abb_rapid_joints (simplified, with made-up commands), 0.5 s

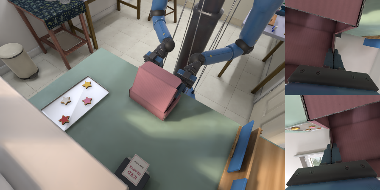R joints -39 -24 119 -68 -52 74, 452 -124 144, 95 -17 -25, 18 98 3, 7. L joints -35 -22 117 -59 -38 63, 476 80 144, 97 -4 -24, 4 100 -3, 7. Torso joints 690. Base. Camera 915 133 722, -50 -26 -83, -52 85 5
T_ROB_R: MoveAbsJ [-39.0,-24.2,119.3,-67.7,-52.3,73.5], v10, fine, tool0;
T_ROB_R: g_MoveTo 6.8;
T_ROB_L: MoveAbsJ [-35.2,-21.8,117.4,-58.6,-37.9,62.7], v10, fine, tool0;
T_ROB_L: g_MoveTo 6.8;
Set_torso [689.9];
Set_base [0.0,0.0,0.0];

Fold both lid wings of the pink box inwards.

T_ROB_R: MoveAbsJ [-42.4,-25.5,105.6,-98.2,-51.4,104.0], v300, fine, tool0;
T_ROB_R: g_MoveTo 23.8;
T_ROB_L: MoveAbsJ [-36.4,-23.7,104.5,-105.2,-33.1,109.0], v400, fine, tool0;
T_ROB_L: g_MoveTo 6.5;
Set_base [0.0,-0.1,0.0];
